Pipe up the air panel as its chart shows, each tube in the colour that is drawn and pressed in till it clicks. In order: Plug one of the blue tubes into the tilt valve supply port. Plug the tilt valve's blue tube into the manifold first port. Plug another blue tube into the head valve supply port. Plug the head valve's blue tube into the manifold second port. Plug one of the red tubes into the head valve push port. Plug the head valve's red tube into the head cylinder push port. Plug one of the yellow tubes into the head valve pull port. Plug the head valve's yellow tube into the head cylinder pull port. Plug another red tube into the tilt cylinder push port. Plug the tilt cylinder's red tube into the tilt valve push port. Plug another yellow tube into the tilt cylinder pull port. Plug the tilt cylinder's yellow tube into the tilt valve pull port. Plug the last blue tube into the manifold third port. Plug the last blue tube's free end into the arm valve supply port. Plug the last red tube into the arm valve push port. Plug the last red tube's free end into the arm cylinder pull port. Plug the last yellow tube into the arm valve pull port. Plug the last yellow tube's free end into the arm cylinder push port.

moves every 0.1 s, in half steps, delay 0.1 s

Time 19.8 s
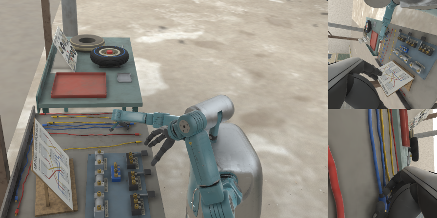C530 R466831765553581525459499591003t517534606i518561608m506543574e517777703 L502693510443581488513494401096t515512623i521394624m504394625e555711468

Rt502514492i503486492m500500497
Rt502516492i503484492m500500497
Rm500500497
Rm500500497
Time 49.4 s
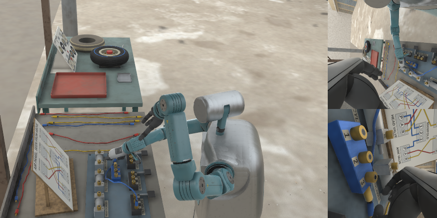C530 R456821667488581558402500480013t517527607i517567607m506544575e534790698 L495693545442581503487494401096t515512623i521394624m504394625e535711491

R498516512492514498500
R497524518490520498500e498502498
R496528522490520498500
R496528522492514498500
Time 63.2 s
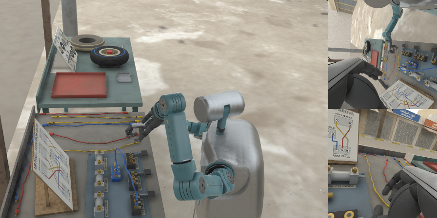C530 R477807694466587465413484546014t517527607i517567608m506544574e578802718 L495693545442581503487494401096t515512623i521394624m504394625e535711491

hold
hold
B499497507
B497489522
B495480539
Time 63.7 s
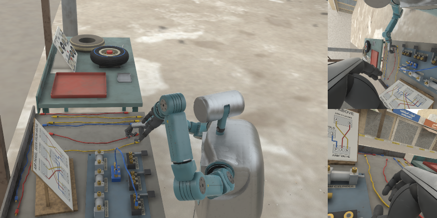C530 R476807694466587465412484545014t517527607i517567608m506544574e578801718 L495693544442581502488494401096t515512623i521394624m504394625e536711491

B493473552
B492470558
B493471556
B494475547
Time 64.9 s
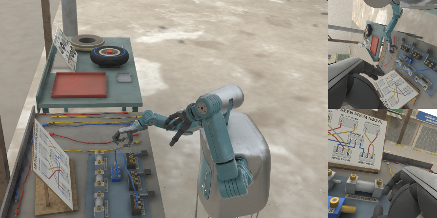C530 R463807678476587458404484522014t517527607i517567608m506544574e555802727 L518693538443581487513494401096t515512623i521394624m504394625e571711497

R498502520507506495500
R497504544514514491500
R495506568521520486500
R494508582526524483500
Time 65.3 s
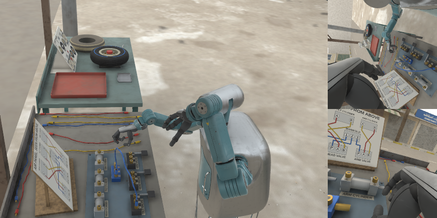C530 R463808683477590463404486526014t517527607i517567608m506544574e554800728 L518693538443581487513494401096t515512623i521394624m504394625e571711497

R495508591529528479500
R493508597529530479500
R495510599530530479500
R495510599531530477500
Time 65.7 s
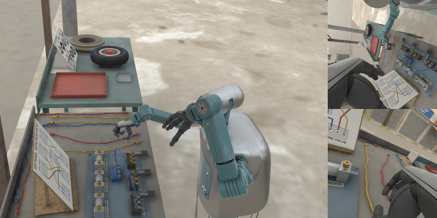C530 R462810703485598485410493542014t517527607i517567608m506544574e550794732 L518693538443581487513494401096t515512623i521394624m504394625e571711497

R497510599529530477500
R499510602527530477500
R500510604525530474500
R502510606525530474500
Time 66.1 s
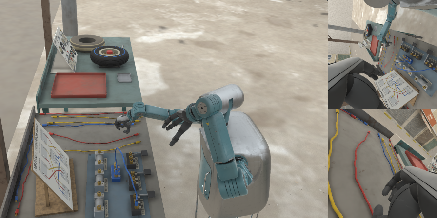C530 R461812725501600508420496560014t517527607i517567608m506544574e545788733 L518693538443581487513494401096t515512623i521394624m504394625e571711497

R505512609523530474500
R509512610521530474500
R510516606519528473500
R511520598519526475500
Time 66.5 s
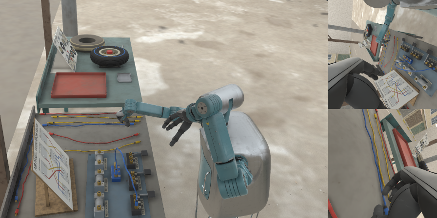C530 R463814749524595521435500576014t517527607i517567608m506544574e538784732 L518693538443581487513494401096t515512623i521394624m504394625e571711497

R511522580516524479500
R512524562514520480500
R510528541511514486500
R508528524506510489500
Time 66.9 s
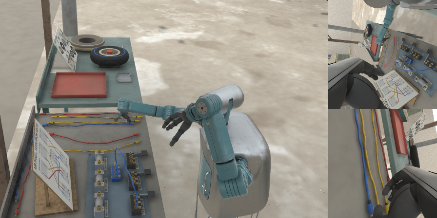C530 R467818767544586525450500587014t517527607i517567608m506544574e531780727 L518693538443581487513494401096t515512623i521394624m504394625e571711497

R504518511
R500506502502502498500
R500502500502500500500
hold
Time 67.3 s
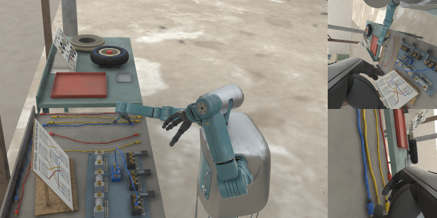C530 R468822770550583525455500589014t517527607i517567608m506544574e528780725 L518693538443581487513494401096t515512623i521394624m504394625e571711497

R500500500500500502500
R502504502499506504500
R504508503498514508500
R505510505496520511500
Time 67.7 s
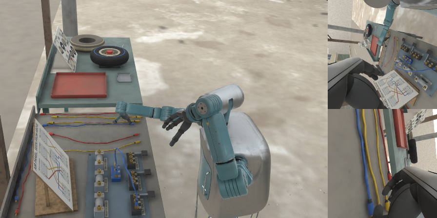C530 R469822771549583524456500590014t517527607i517567608m506544574e528780725 L518693538443581487513494401096t515512623i521394624m504394625e571711497

R507512505496522511500
R509514506498524512500
R511516506497524514500
R511518506495522513500
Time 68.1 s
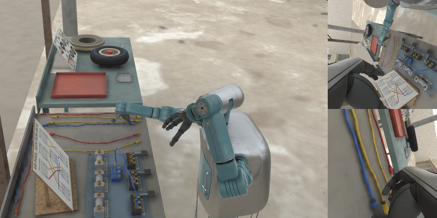C530 R470825771545588515471499596014t517527607i517567608m506544574e526780723 L518693538443581487513494401096t515512623i521394624m504394625e571711497

R511520506496520511500
R509522506498518510500
R511522504498514508500
R510518502499508504500
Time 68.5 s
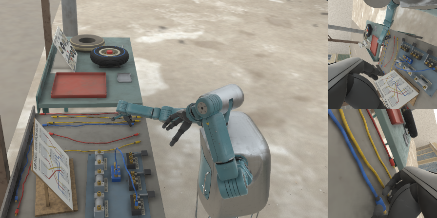C530 R472829772539592506487500599014t517527607i517567608m506544574e527781723 L518693538443581487513494401096t515512623i521394624m504394625e571711497

R506514501
R504510501
R502510500498500500500
Rt500505500i500495500
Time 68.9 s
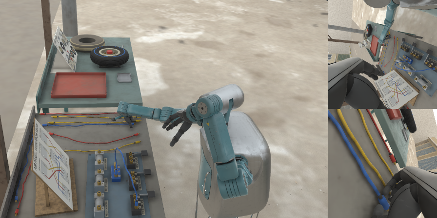C530 R473831773537593505490499600013t517527607i517567607m506544574e528781723 L519693538443581488513494401096t515512623i521394624m504394625e571711497

hold
hold
Ri501496501
Rt501502500i501496501
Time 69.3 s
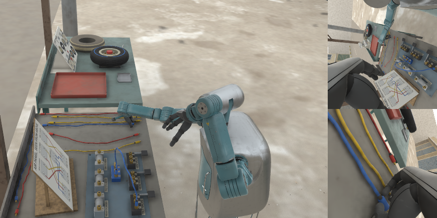C530 R473831773536593504490499600008t517531606i518564607m506544574e528781724 L518693538443581488513494401096t515512623i521394624m504394625e571711497

Ri501496501
Rt500503500i500495500
Ri499500500
Rt500503500i500501500
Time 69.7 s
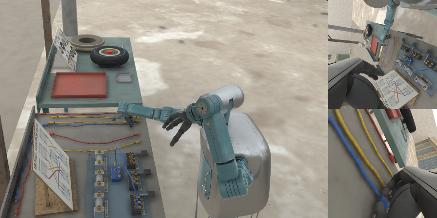C530 R473831773536593505491499600004t518533607i518562608m506544574e528781724 L519693538443581488513494401096t515512623i521394624m504394625e571711497

Rt500500499i500497499
Rt501506496i502490496m500500498
Rt502512492i503484492m500500497
Rt502514491i503484491m500500497
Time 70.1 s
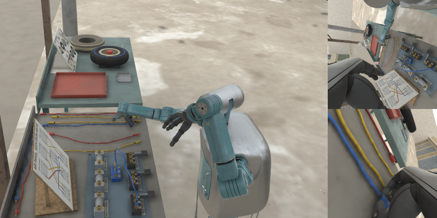C530 R473831773536593505491499600002t518535605i518561607m506544573e528781724 L518693538443581488513494401096t515512623i521394624m504394625e571711497

Rt502514493i503484492m500500497
Rm500500497
Rm500500497
Rt501514492i502484491m500500497
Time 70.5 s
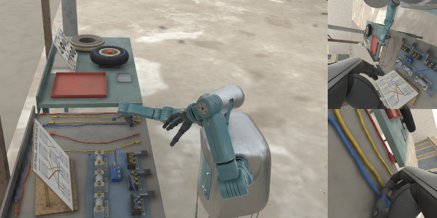C530 R474831773536593505491499600000t518537605i519560607m507544569e528781724 L519693538443581488513494401096t515512623i521394624m504394625e571711497

hold
Ri503483491m500500497
hold
hold
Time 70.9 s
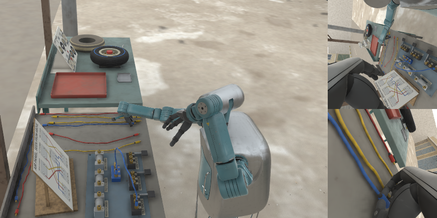C530 R473831773536593505491499600000t518537605i518560607m507544566e528781724 L519693538443581488513494401096t515512623i521394624m504394625e571711497

Rm500501498
hold
hold
hold
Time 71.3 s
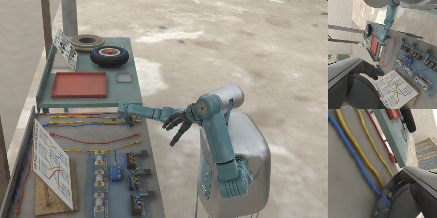C530 R473831773536593505491499600000t518537605i518560607m507545563e528781724 L518693538443581488513494401096t515512623i521394624m504394625e571711497

hold
hold
R503510496
R502498492497498504500
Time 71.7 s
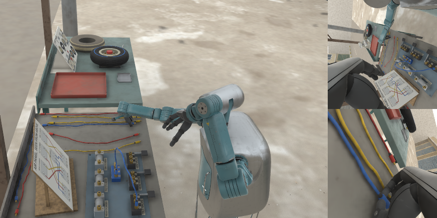C530 R473831773536593505490499600000t518537605i518560607m507545563e528781724 L518693538443581488513494401096t515512623i521394624m504394625e571711497

R501478486496496511500
R497458471494494519500e547506540
R497444451493492527500t502515491i504483489e557506542
R497446430490488533500
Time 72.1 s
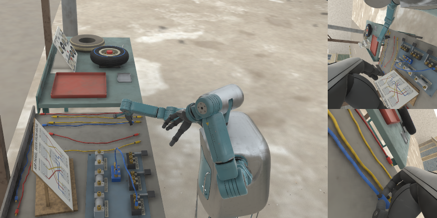C530 R472825768526597503487500599000t517537605i518559608m507545563e534783729 L518693538443581487513494401096t515512623i521394624m504394625e571711497

R496454416489488535500
R494464405489488535500
R495470399489486535500
R496478395488486532500
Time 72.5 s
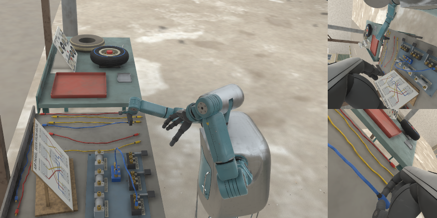C530 R470816750500600498478502597000t518537605i518559608m507545563e545787734 L518693538443581487513494401096t515512623i521394624m504394625e571711497

R494482393488486532500
R493486391488486532500
R493488391488486532500e514536478
R495488391488486530500e513534476
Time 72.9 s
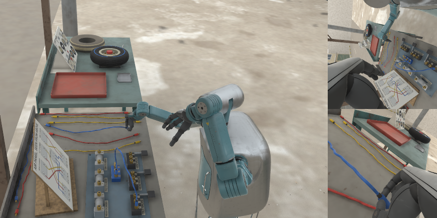C530 R468812727477597488467503594000t518537605i518559608m507545563e551795731 L518693538443581487513494401096t515512623i521394624m504394625e571711497

R495488391488484530500e510536471
R494490393488484530500t502512493i503486492m500500499e508536469
R492490393486484528500t501508496i502490495
R492490393487482526500t501506497i502492496
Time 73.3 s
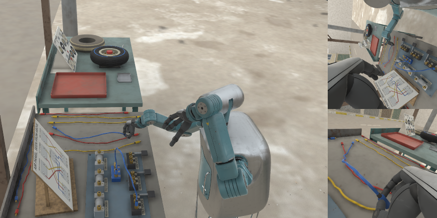C530 R467810703458588477456502590000t518537605i518559608m507545562e553803725 L518693538443581487513494401096t515512623i521394624m504394625e571711497

R494490395487480526500
R498490394485478524500e506526467
R500492394484476521500e506524469
R506492395484474519500e508522471
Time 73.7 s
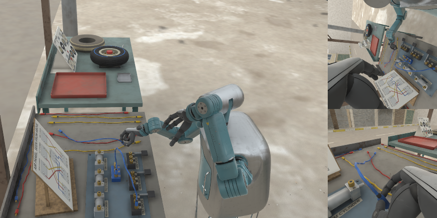C530 R465807679448576461443502582001t518536605i519559608m507545562e553809717 L518693538443581487513494401096t515512623i521394624m504394625e571711497

R514494395484470517500t501509496i501490495m500500501
R522494396485470515500t501508496i501491495
R530496398485470513500t500509496i501490495
R534496399486468511500t501511495i502489494e516516481
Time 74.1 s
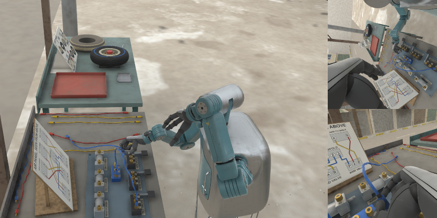C530 R469805656449564443427503568001t518536606i518559608m507545563e555814710 L518693538443581487513494401096t515512623i521394624m504394625e571711497

R536496401484466511500t501512494i503487493e515512485
R537500403484468509500t501511495i502489494e516512483
R539504406486468509500t501512493i501487492e516514481
R535508413486470509500t501510494i498489493m500500499e515512485
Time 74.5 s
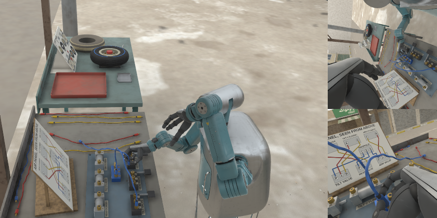C530 R477804634461554426413503548001t517536606i521559608m507545563e558817706 L518693538443581487513494401096t515512623i521394624m504394625e571711497

R529514426488474508500t502512493i501487492e514508489
R521520445491480506500t502514492i500486491e513506494
R515524464493484505500t503516491i503484490
R508522481496490501500t501512494i500488493
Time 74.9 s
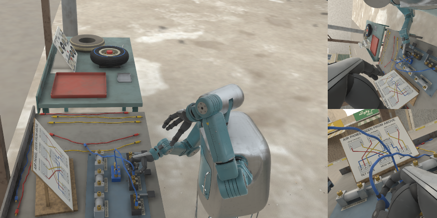C530 R484807619472546416405501532000t518536605i522558608m507545562e561819703 L518693538443581487513494401096t515512623i521394624m504394625e571711497

R503512493t502508496i498492495
Rt502507497i501492496
hold
hold
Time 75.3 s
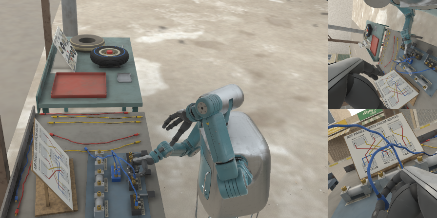C530 R485810618474545414404501529001t519536606i519559608m507545562e562820703 L518693538443581487513494401096t515512623i521394624m504394625e571711497

hold
hold
R498500502
hold
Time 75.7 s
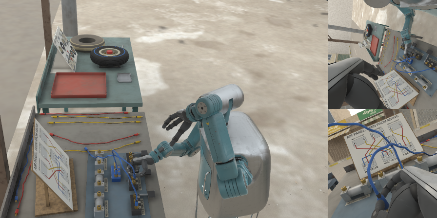C530 R484809618474545414404501529001t519535606i519559608m507545562e562820703 L518693538443581487513494401096t515512623i521394624m504394625e571711497

hold
hold
hold
R496508497498498510500
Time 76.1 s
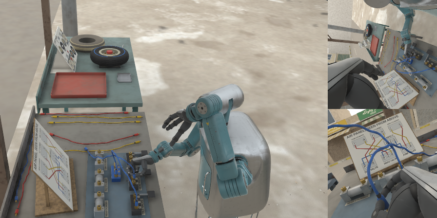C530 R484810618474545414404501529001t519535606i519559608m507545562e562820703 L518693538443581487513494401096t515512623i521394624m504394625e571711497

R494514497495498517500
R498512498495498513500
R500504500
hold
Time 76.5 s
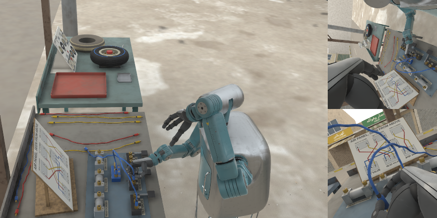C530 R484811617472540413404494528001t519535606i519559608m507545562e566820704 L518693538443581487513494401096t515512623i521394624m504394625e571711497

hold
hold
hold
Rt500508496m500500501
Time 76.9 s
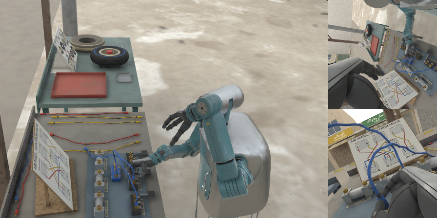C530 R483811618472540413404494528001t519535606i519559608m507545562e566820704 L518693538443581487513494401096t515512623i521394624m504394625e571711497

R500500498500502498500
R500504498
R500506500
R500508502
R500508502
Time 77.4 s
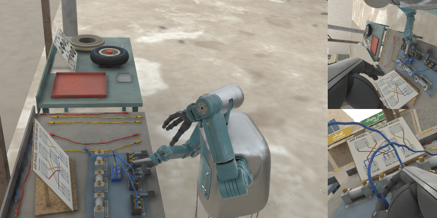C530 R483812617471540413404495529001t519535606i519559608m507545563e566821703 L518693538443581487513494401096t515512623i521394624m504394625e571711497

R500506500
Rt500509495i501491495
Rt500511494i501490494
Rt501513493i502488493
